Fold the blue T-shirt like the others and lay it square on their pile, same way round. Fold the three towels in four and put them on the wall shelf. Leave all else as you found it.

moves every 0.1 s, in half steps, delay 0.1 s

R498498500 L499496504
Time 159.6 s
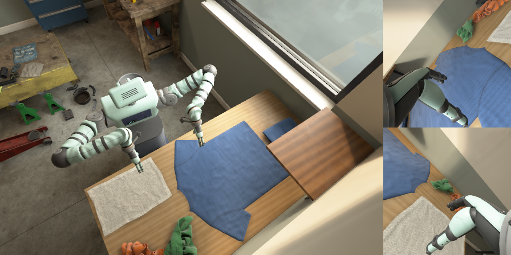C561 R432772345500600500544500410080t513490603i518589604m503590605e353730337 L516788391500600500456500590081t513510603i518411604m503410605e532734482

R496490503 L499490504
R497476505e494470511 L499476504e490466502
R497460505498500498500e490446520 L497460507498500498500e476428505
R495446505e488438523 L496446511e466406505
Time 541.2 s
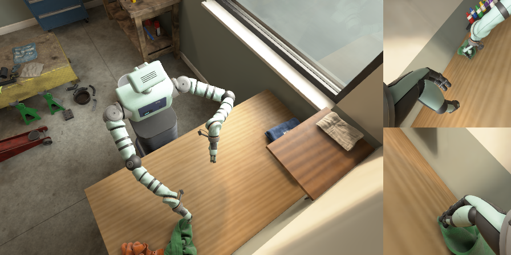C561 R504830280521596479568470433000t512543603i518540605m503537604e422782350 L536785360502599483490517598034t512484604i518438606m503437605e564763455

R495472507497500496500
R496468509497500495500
R494466509497500495500
R494466509495500495500
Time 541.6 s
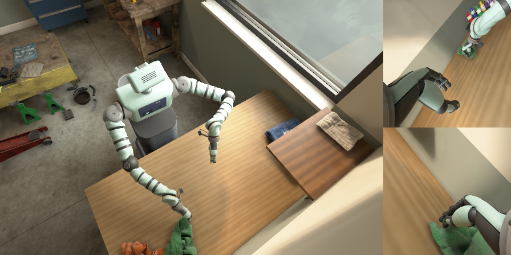C561 R504825281523594477568467434000t512543603i518540605m503537604e418783348 L535785360502599483490517598034t512484604i518438606m503437605e564763455

R496468509495500495500
R498468509497500495500t501493502i499501501m500505501
R495470507497500496500t500493501i500502501e490492492
R497480507e494492493
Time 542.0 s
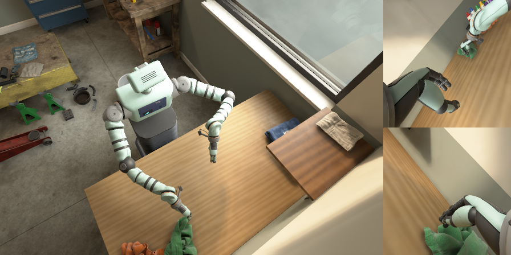C561 R504819282526593474566463435000t512542604i519543606m503538605e413784347 L536785360502599483490517598034t512484604i518438606m503437605e564763455

Rt499496499i500498499
Rt499498499i500497499m499503501
Rt499500499i500496499
Ri500497499
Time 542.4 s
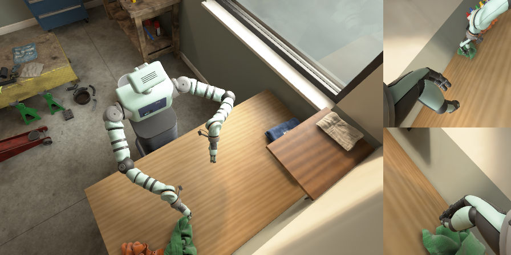C561 R504817282526593473566462435000t512540602i519544606m503538604e412783345 L536785360502599483490517598034t512484604i518438606m503437605e564764455

R496498501500498500500t499492502i501504501m499510503
R494500499502496502500t498477502i501518502m498522503
R494500499t499468501i502529502m499530502
R494500499502498502500t500474500i500525501m500520500
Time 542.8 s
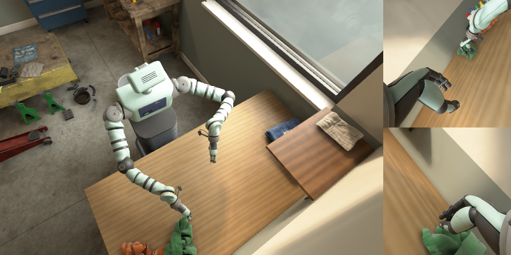C561 R503818282526593475568464436011t511528604i520550608m502552606e412782345 L535785360502599483490517598034t512484604i518438606m503437605e564764455

R494500499503496504500i499515498m501514499
R494498499503496504500i498509497
R492498500t501498500
R492500500502498502500i499503498
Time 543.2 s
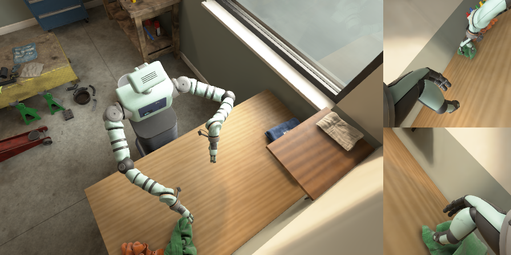C561 R502819281525594477570466437049t511508604i519569607m502570606e412781345 L536785360502599483490517598034t512484604i518438606m503437605e564764455

R492500500503496504500m501500500
R494500499503496504500t501501501
R494500499503496504500i499499500
R494498501
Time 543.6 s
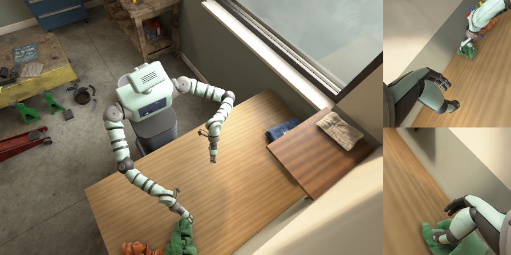C561 R501820281523595480572469438051t512508604i518571606m503571606e412780345 L535785360502599483490517598034t512484604i518438606m503437605e564764455

R494498499502498502500
R492500500503496504500
R492500502
R494500499502498502500
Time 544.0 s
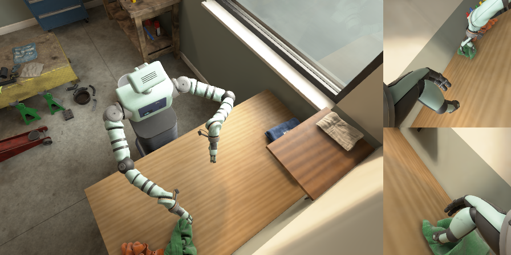C561 R500820280522596482574472439049t513508605i518570606m503571606e413779344 L535785360502599483490517598034t512484604i518438606m503437605e564764455

R494500499503496504500
R494498501
R492498502502498502500
R492498502502496502500
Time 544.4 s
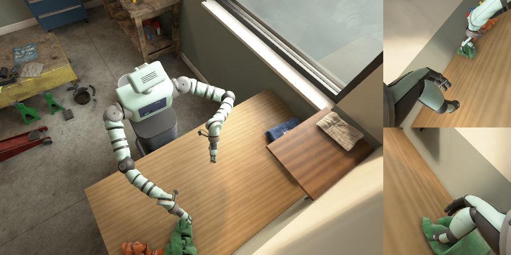C561 R499821280520597484576474441049t513508605i518570606m503571606e414778344 L536785360502599483490517598034t512484604i518438606m503437605e564764455

R494498501500498502500
hold
hold
hold
R496504503
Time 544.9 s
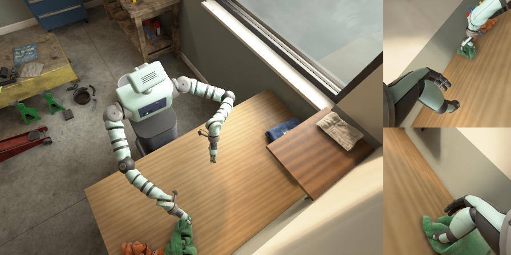C561 R499821279519597485577475441049t513508605i518570606m503571606e414778344 L535785360502599483490517598034t512484604i518438606m503437605e564764455

R496512503500500502500
R496514503502500502500
R496514501502500502500
R495514503
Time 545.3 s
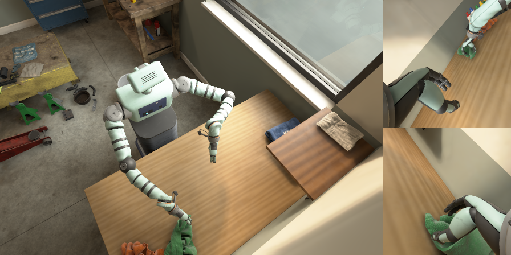C561 R499824279519597486577476441049t513508605i518570606m503571606e415779345 L535785360502599483490517598034t512484604i518438606m503437605e564764455

R495512503500500502500
R494514501
R496512503500500502500
R497506505
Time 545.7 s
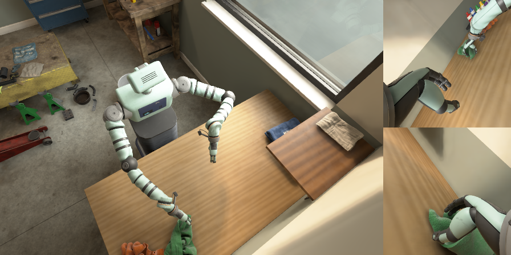C561 R498828279517598486578478441049t513508605i518570606m503571606e418779346 L535785360502599483490517598034t512484604i518438606m503437605e564764455

hold
hold
R496496503t500502500i500498500m500497500
R496498503t500504500i500496500m500495500
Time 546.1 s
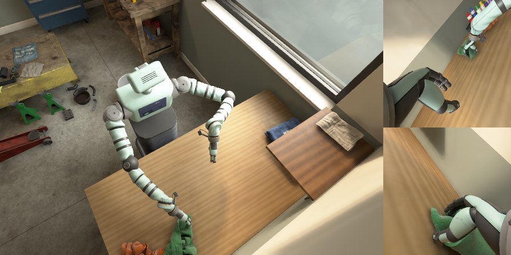C561 R498829279517598487578479441049t513508605i518570606m503571606e419779347 L535785360502599483490517598034t512484604i518438606m503437605e564764455

R496498503i500496500m500495500
R498498502500500502500t500504500i500495500m500494500
R498500502t500504500i500495500m500494500
R499500504502500500500t500504500i500494500m500494500
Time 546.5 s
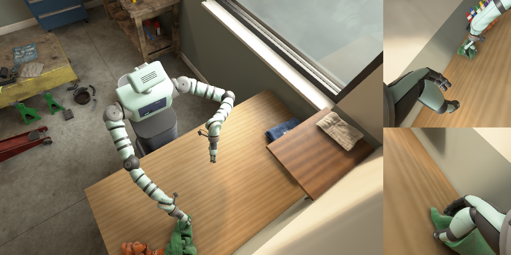C561 R498830278516598487578480441040t513512605i518565606m503564606e421779347 L535785360502599483490517598034t512484604i518438606m503437605e564764455

Rt500504500i500494500m500494500
R498500502t500505500i500494500m500494500
Rt500505500i500494500m500494500
R498502502500500500500t500505500i500494500m500494500
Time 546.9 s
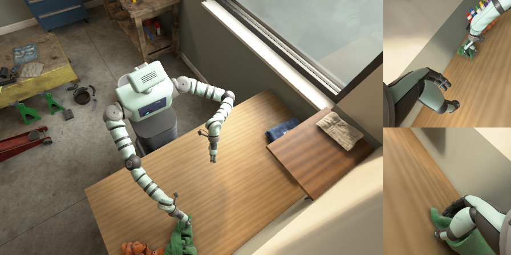C561 R499830278516598488578480441030t513515605i517558606m503557606e423778348 L535785360502599483490517598034t512484604i518438606m503437605e564764455

Rt500505500i500494500m500494500
R496502503t500506500i500494500m500494500
R496502503t500506500i500494500m500494500
Rt500506500i500493500m500493500
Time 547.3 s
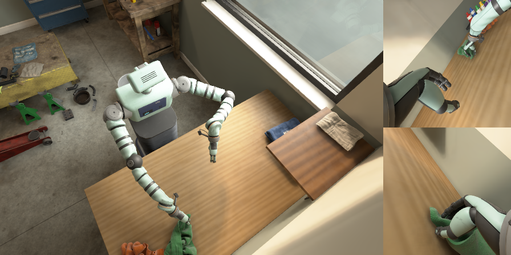C561 R499830278516598488578480441019t513519605i517551606m503550606e425777349 L535785360502599483490517598034t512484604i518438606m503437605e564764455

Rt500507499i500493499m500493499
Rt500507499i500493499m500493499
Rt500507500i500494499m500493499
Ri500495499
